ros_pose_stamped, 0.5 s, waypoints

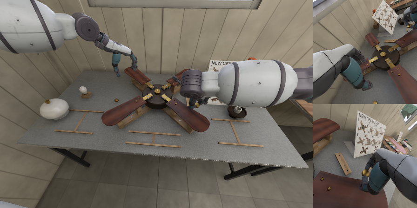R 653 -144 147, 3 -3 -100, 63 -78 4, 13, tips 24 35 133, 26 80 135, 9 56 78. L 742 271 276, 0 0 -100, -77 64 0, 78, tips 21 -9 153, 30 -107 155, 6 -108 154. Base. Camera 217 13 620, 66 11 -75, 16 -99 0
right_pose: {position: {x: 0.6528, y: -0.1439, z: 0.1473}, orientation: {x: 0.943, y: 0.332, z: 0.012, w: 0.017}}
right_gripper: {position: 0.0127}
right_thumb: {thumb_x: 0.0245, thumb_y: 0.0345, thumb_z: 0.1330}
right_index: {index_x: 0.0263, index_y: 0.0797, index_z: 0.1354}
right_middle: {middle_x: 0.0086, middle_y: 0.0555, middle_z: 0.0785}
left_pose: {position: {x: 0.7420, y: 0.2709, z: 0.2757}, orientation: {x: 0.425, y: -0.905, z: 0.000, w: 0.000}}
left_gripper: {position: 0.0782}
left_thumb: {thumb_x: 0.0214, thumb_y: -0.0089, thumb_z: 0.1534}
left_index: {index_x: 0.0300, index_y: -0.1072, index_z: 0.1547}
left_middle: {middle_x: 0.0057, middle_y: -0.1079, middle_z: 0.1543}
base: {forward: 0.0000, left: 0.0000, turn_left: 0.000}

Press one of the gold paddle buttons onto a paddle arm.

right_pose: {position: {x: 0.6613, y: -0.0350, z: 0.1483}, orientation: {x: 0.948, y: 0.316, z: 0.012, w: 0.015}}
right_gripper: {position: 0.0000}
right_thumb: {thumb_x: 0.0243, thumb_y: 0.0371, thumb_z: 0.1317}
right_index: {index_x: 0.0270, index_y: 0.0746, index_z: 0.1337}
right_middle: {middle_x: 0.0086, middle_y: 0.0556, middle_z: 0.0784}
left_pose: {position: {x: 0.7416, y: 0.2711, z: 0.2756}, orientation: {x: 0.425, y: -0.905, z: 0.001, w: 0.000}}
left_thumb: {thumb_x: 0.0215, thumb_y: -0.0086, thumb_z: 0.1534}
left_index: {index_x: 0.0299, index_y: -0.1069, index_z: 0.1547}
left_middle: {middle_x: 0.0057, middle_y: -0.1081, middle_z: 0.1543}
base: {forward: -0.0001, left: -0.0001, turn_left: 0.000}
